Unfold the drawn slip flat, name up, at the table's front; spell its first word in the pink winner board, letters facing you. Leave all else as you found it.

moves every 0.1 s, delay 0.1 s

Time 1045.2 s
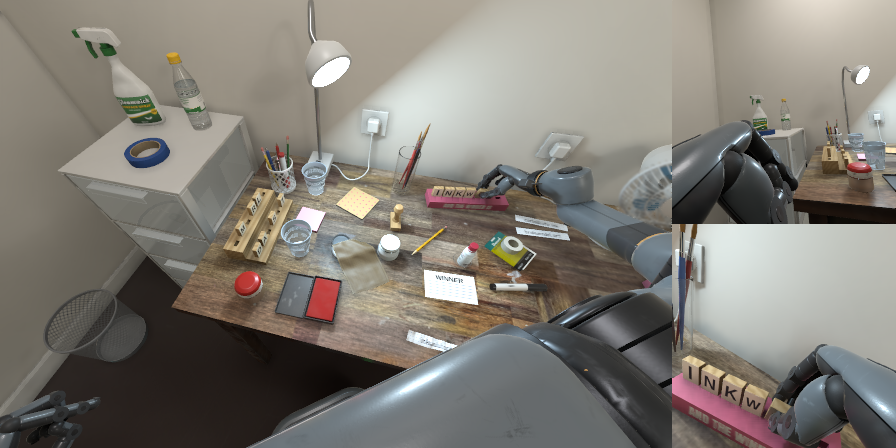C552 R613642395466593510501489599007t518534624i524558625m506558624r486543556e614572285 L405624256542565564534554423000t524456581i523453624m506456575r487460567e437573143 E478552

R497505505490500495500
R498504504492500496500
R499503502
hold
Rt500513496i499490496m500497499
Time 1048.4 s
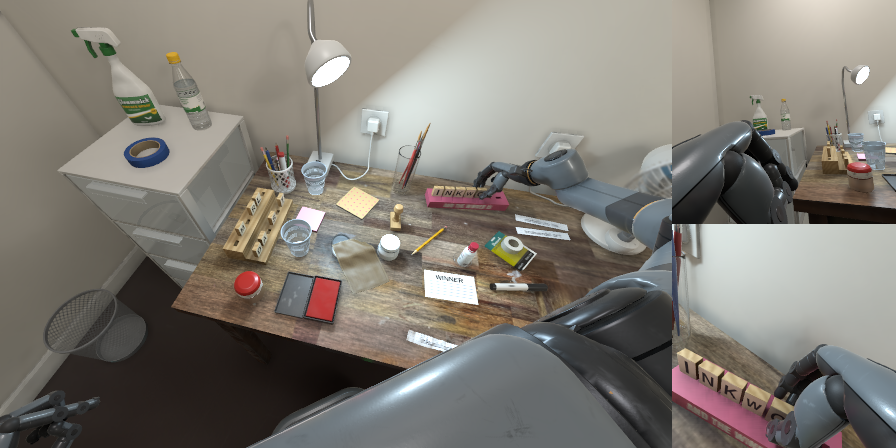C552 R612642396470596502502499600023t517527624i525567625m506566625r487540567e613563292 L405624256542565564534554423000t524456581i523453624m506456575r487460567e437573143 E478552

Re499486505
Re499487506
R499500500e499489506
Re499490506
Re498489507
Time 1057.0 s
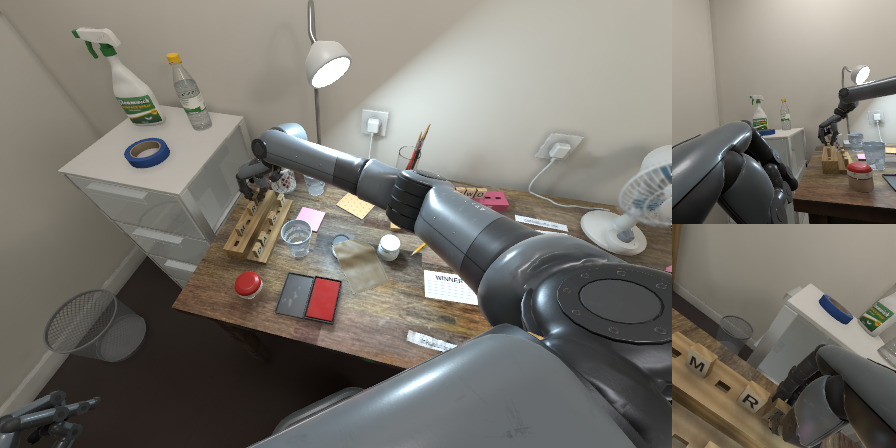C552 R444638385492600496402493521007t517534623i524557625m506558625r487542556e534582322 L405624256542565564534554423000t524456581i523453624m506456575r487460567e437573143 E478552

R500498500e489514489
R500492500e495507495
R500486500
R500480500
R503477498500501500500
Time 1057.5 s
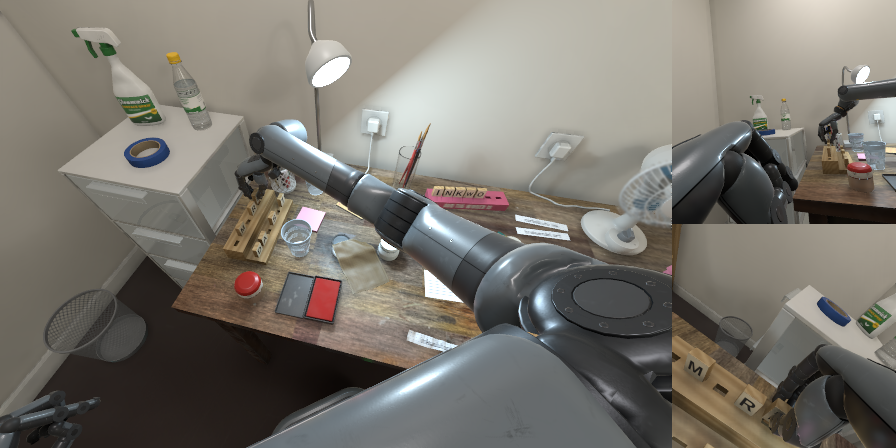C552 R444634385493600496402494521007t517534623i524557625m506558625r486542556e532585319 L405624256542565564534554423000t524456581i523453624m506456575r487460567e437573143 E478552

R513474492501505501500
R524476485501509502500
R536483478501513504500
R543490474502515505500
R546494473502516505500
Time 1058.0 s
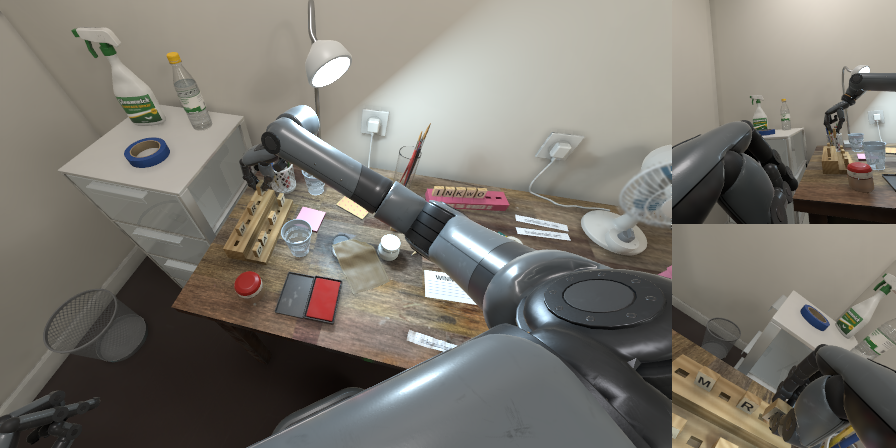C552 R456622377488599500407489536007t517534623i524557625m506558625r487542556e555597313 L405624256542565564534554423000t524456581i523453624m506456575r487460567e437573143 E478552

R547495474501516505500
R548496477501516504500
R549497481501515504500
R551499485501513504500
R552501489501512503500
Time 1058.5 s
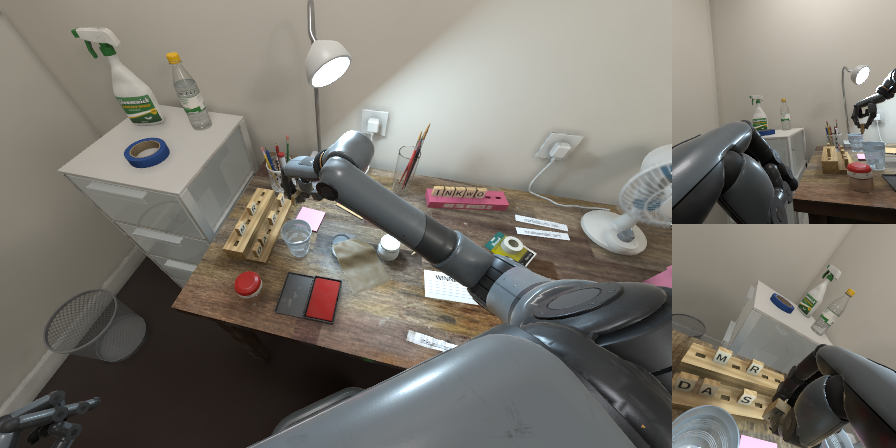C552 R482619365480598509423479561007t517534623i524557625m506558625r487542556e579607292 L405624256542564564534554423000t524456581i523453624m506456575r487460567e437573143 E478552

R553502493501512503500
R553503495501511503500
R553504497501511503500
R553504498501511502500e520498459
R553504499501510502500
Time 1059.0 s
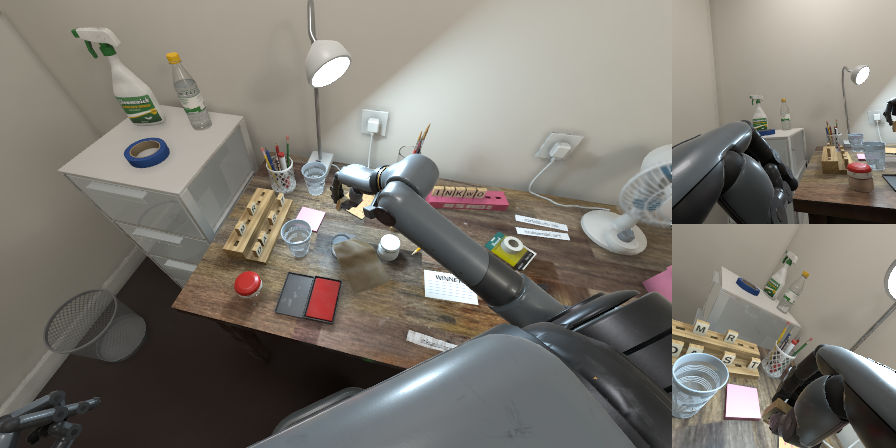C552 R511620362477596517440473575007t517534623i524557625m506558625r486542556e595606270 L405624256542564564534554423000t524456581i523453624m506456575r487460567e437573143 E478552

R553504499502510503500
R553504501502510503500
R553503503501510502500
R552503506501510502500
R551504509501510502500
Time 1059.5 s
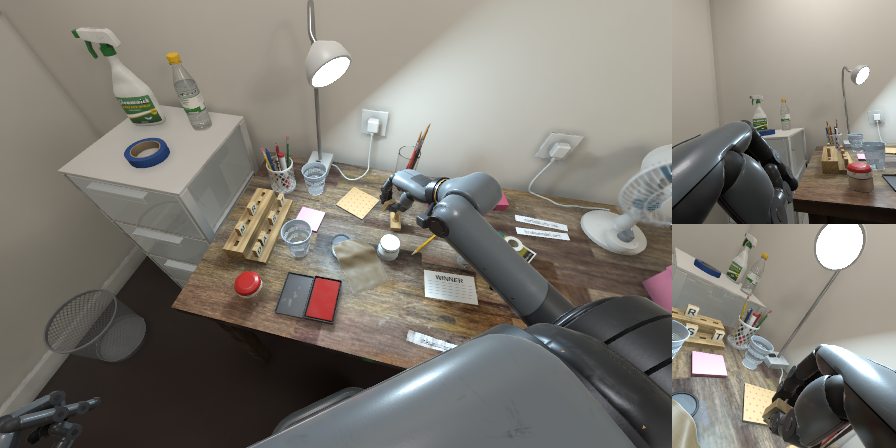C552 R540621363476594524456467584007t517534623i524557625m506558625r486542556e602602252 L405624256542564564534554423000t524456581i523453624m506456575r487460567e437573143 E478552

R550504512501510502500
R550503514501509502500
R550503517501508502500t502512497m500493497r500501500
R549502518501508502500
R548502519501509502500
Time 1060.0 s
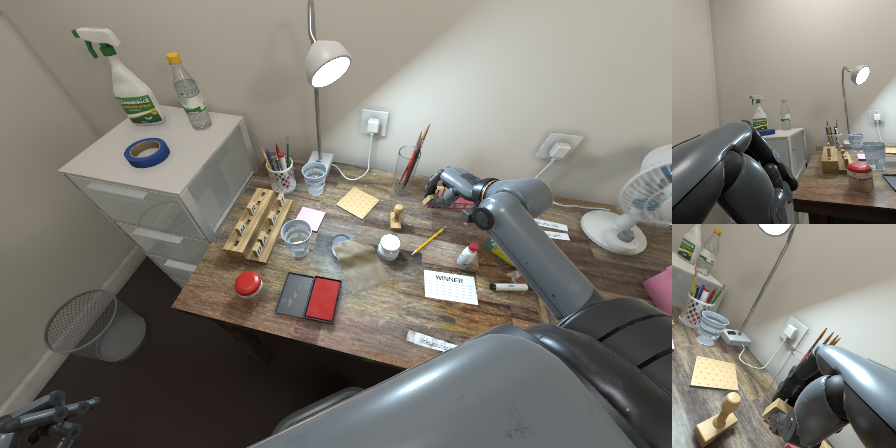C552 R568623371476592530473464589007t517533623i524557625m506557624r486543556e606597249 L405624256542565564534554423000t524456581i523453624m506456575r487460567e437573143 E478552

R548503519501509502500
R548503519502508502500
R548503519502508502500
R548502519501508502500
R548502519501508502500
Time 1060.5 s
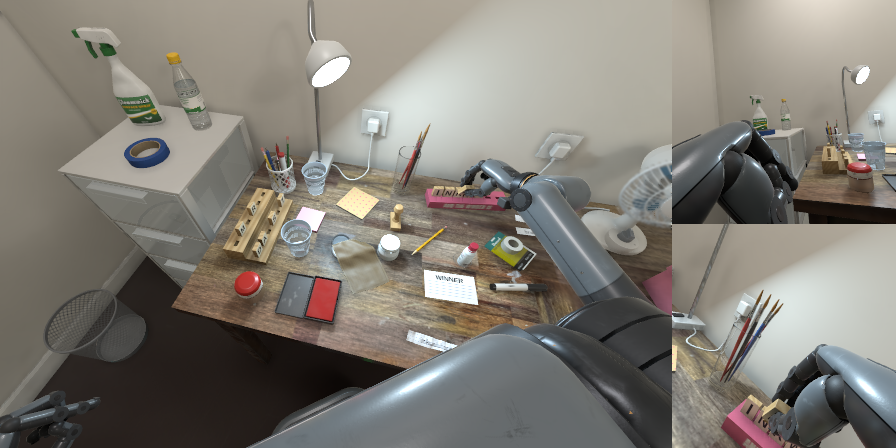C552 R598624383477590536490461591007t517533624i524557625m506557624r486543556e609594255 L405624256542565564534554423000t524456581i523453624m506456575r487460567e437573143 E478552

R548503519501509502500
R545507517501508501500
R537515514501507501500
R526523510501505501500
R513523505
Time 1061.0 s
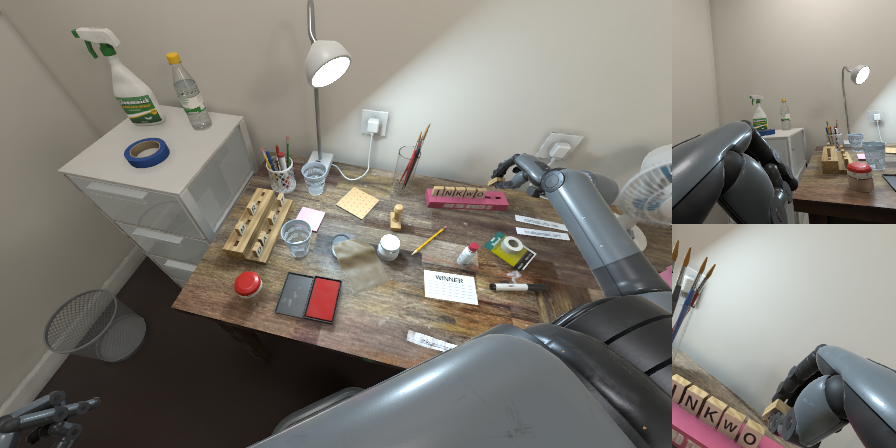C552 R619629392478589541503459591007t517533624i524557625m506557624r486543556e609593264 L405624256542565564534554423000t524456581i523453624m506456575r487460567e437573143 E478552

R504517502
R500509500
hold
R500500499500501500500
R500500500
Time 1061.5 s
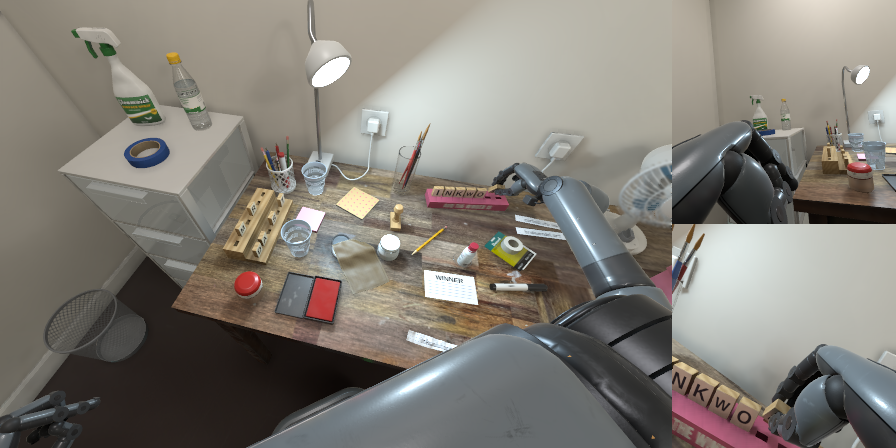C552 R621635393479589541505459591007t517533624i524557625m506557624r486543556e608594265 L405624256542565564534554423000t524456581i523453624m506456575r487460567e437573143 E478552

hold
R499501500499500499500
R499506501495500499500
R499510502492500499500
R500510502
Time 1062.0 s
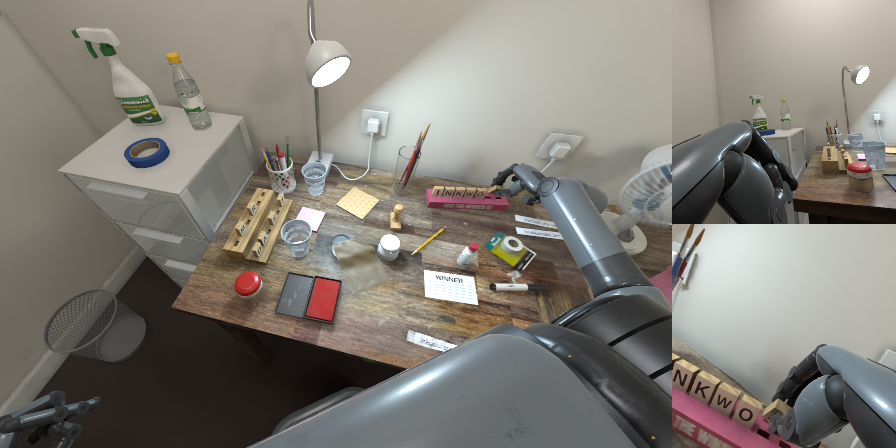C552 R621638393480591535504465593007t517533624i524557625m506557624r486543556e608594268 L405624256542565564534554423000t524456581i523453624m506456575r487460567e437573143 E478552

R500507501498500499500
R500505500
R501503499500500500500
R502502497
R503502497499500500500
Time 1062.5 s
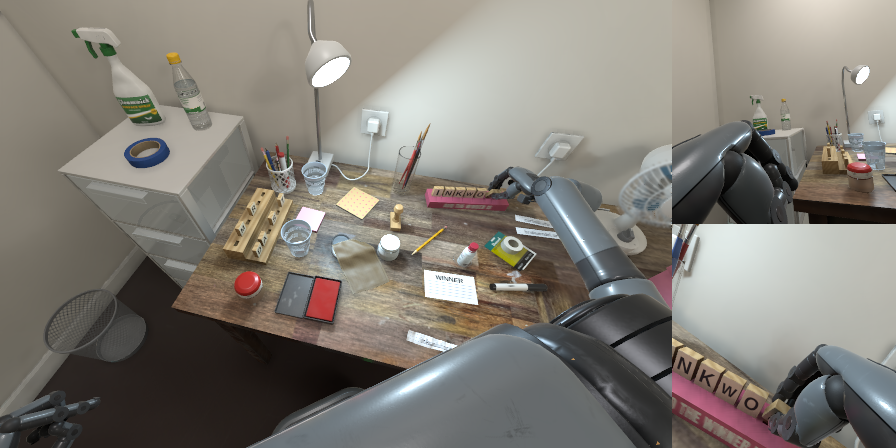C552 R621640393481592534504466594007t517533624i524557625m506557624r486543556e608594268 L405624256542565564534554423000t524456581i523453624m506456575r487460567e437573143 E478552

R501501500495501499500t502514496i499493498m500495498
R500501503492501497500
R499502504490501496500
R499503504489501496500
R499503505489501496500
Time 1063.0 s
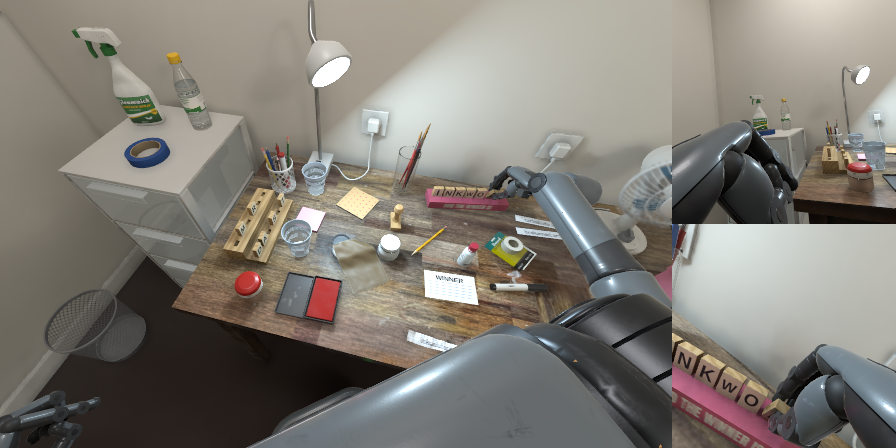C552 R621641393485596523505478597007t518534624i524558625m506557625r486543556e609591273 L405624256542565564534554423000t524456581i523453624m506456575r487460567e437573143 E478552

R499503505489501496500
R498504505490501495500
R497505505491500495500
R497505505491500495500
R498505505492500496500
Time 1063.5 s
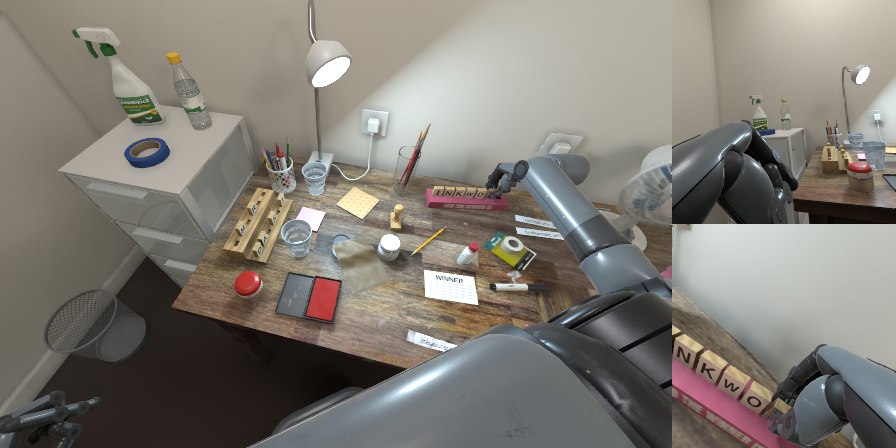C552 R620642396494600504505496600007t518534624i524558625m506557625r486543556e608587283 L405624256542564564534554423000t524456581i523453624m506456575r487460567e437573143 E478552

R499505503495500498500
hold
hold
R501501501
Rt500513496i499492497
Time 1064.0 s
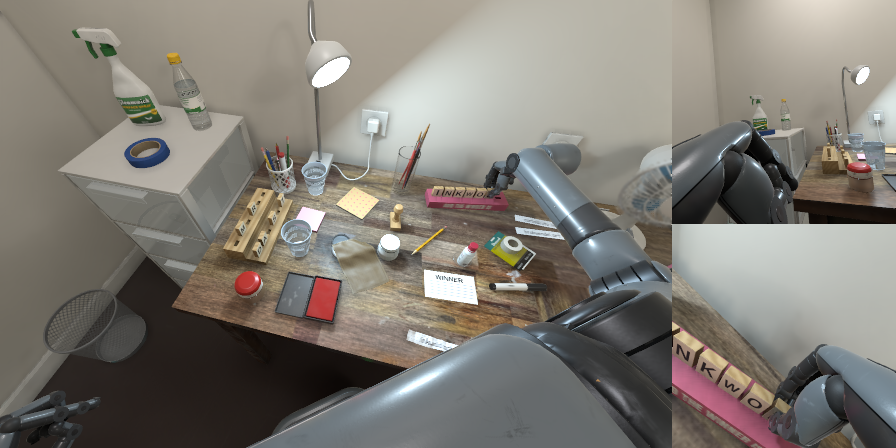C552 R620642396497600498505502600007t518534624i524557625m506557624r486543556e607586285 L405624256542564564534554423000t524456581i523453624m506456575r487460567e437573143 E478552

hold
hold
hold
R500500501500500500500
hold
hold
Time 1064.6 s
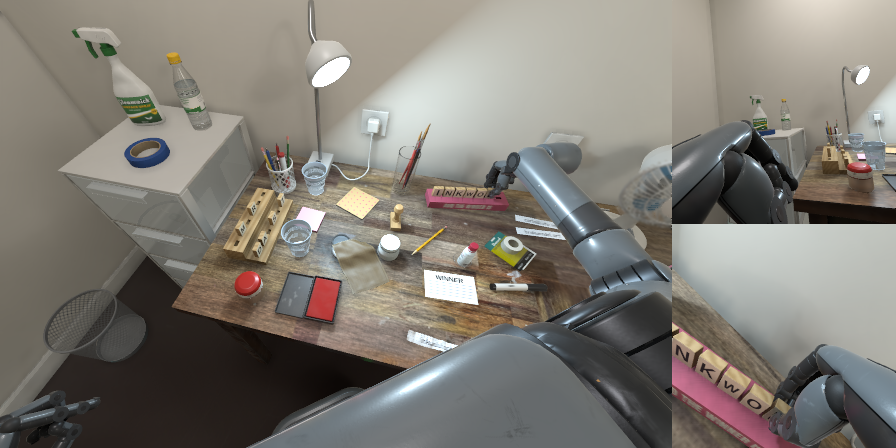C552 R620642396497600498505503600007t517534624i524557625m506557625r486543556e607586285 L405624256542565564534554423000t524456581i523453624m506456575r487460567e437573143 E478552

R500501500
Rt501509497i500495498m500496498
Rt500502500i500499500m500499500
Rt500499500i500501500m500501500
Rt500499500i500502500m500502500
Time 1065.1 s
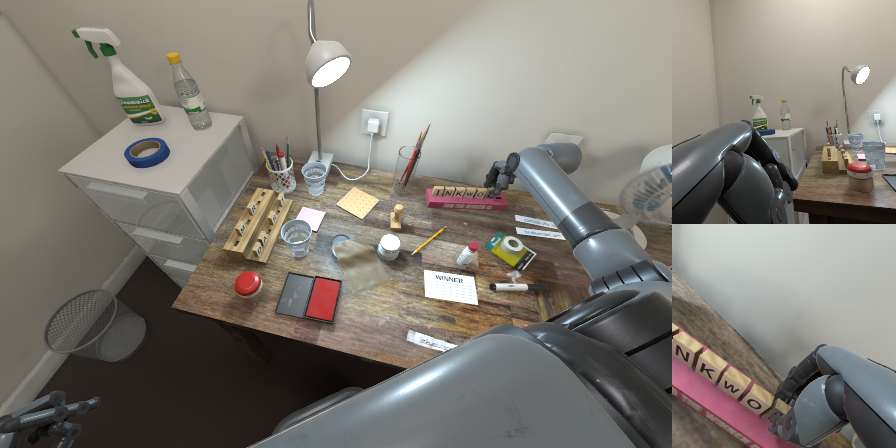C552 R620642396497600498505502600010t517532624i524558625m506558625r486543556e607586285 L405624256542565564534554423000t524456581i523453624m506456575r487460567e437573143 E478552

Rt500499500i500502500m500502500
Rt500498500i500503500m500503500
Rt500495500i501506500m500506500r500499502
Rt500496500m500505500r500499505
Rt500499500r500499505
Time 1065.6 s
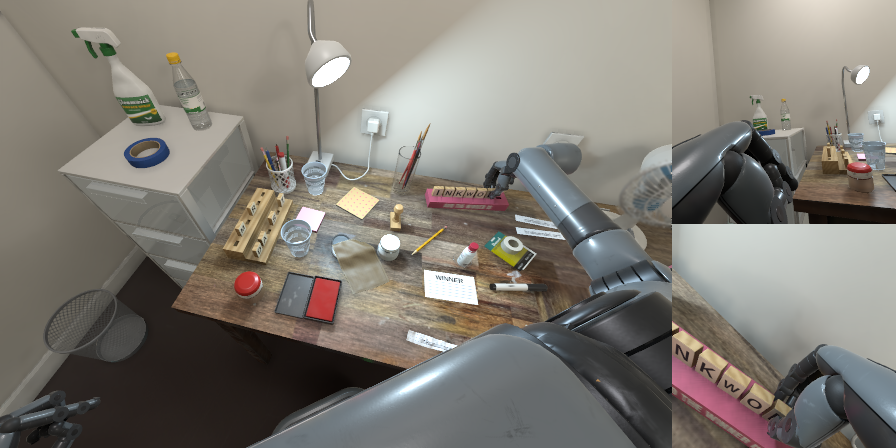C552 R620642396497600498505502600019t517528624i525564625m506564625r487542559e607586285 L405624256542565564534554423000t524456581i523453624m506456575r487460567e437573143 E478552

Rr500499505
R500497500r500499505
R500489500r500499504
R497481498r500499503
R486475493501498501500
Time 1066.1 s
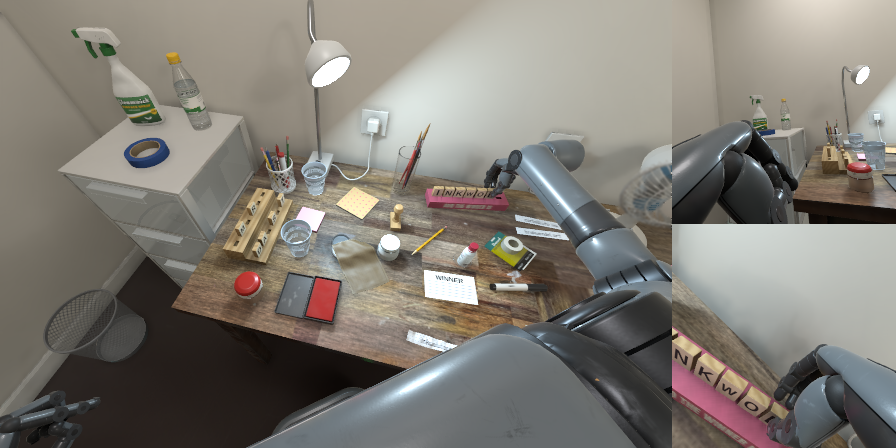C552 R619638396497600498505502600020t517528624i525565625m506565625r487541566e608585284 L405624256542565564534554423000t524456581i523453624m506456575r487460567e437573143 E478552

R473474487502495501500
R462482482502493500500
R456490480502492501500
R454494479502492501500
R453494479502492501500
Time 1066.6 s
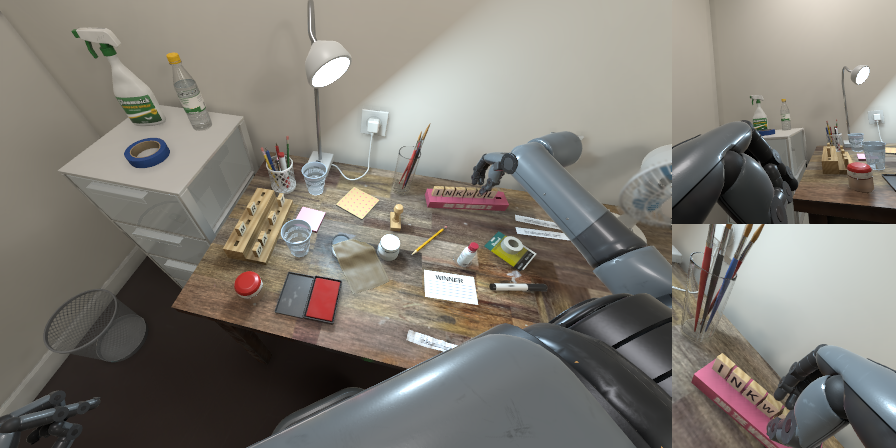C552 R596629385496600502491497600020t517528624i525565625m506565625r487540566e612586272 L405624256542565564534554423000t524456581i523453624m506456575r487460567e437573143 E478552

R453494479502492501500
R453494479503492501500
R453493479503492501500
R453493479502492501500
R453494479502492501500
